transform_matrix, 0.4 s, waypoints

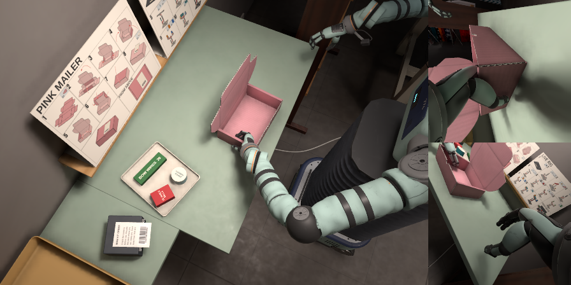R 398 -257 149, 16 7 -98, 89 42 18, 49, tips 13 8 104, 18 70 106, 3 70 105. L 536 194 25, 63 3 -78, -4 100 0, 14, tips 10 -26 104, 17 -52 105, 3 -54 105. Base. Camera 398 684 1178, 17 -36 -92, -90 -44 1
right matrix: -0.422 0.892 0.162 0.398 0.907 0.415 0.072 -0.257 -0.003 0.177 -0.984 0.149; gripper: 0.049; thumb: 0.013 0.008 0.104; index: 0.018 0.070 0.106; middle: 0.003 0.070 0.105
left matrix: -0.777 -0.045 0.627 0.536 -0.034 0.999 0.029 0.194 -0.628 0.001 -0.778 0.025; gripper: 0.014; thumb: 0.010 -0.026 0.104; index: 0.017 -0.052 0.105; middle: 0.003 -0.054 0.105
base: 0.000 0.000 0.000

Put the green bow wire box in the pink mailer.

right matrix: -0.422 0.892 0.162 0.398 0.907 0.416 0.071 -0.257 -0.003 0.177 -0.984 0.149; gripper: 0.050; index: 0.018 0.071 0.106; middle: 0.004 0.070 0.106
left matrix: -0.777 -0.045 0.627 0.536 -0.035 0.999 0.029 0.193 -0.628 0.000 -0.778 0.032; gripper: 0.024; thumb: 0.013 -0.019 0.104; index: 0.018 -0.059 0.105; middle: 0.003 -0.059 0.105
